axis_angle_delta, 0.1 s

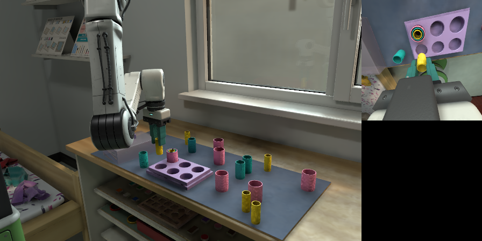R 521 42 137, 0 0 -100, 0 -100 0, 25. Base. Camera -179 -735 549, 69 65 -31, 67 -74 -5

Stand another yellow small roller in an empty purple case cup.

position: 0.0 0.0 -0.3; gripper: 2.1
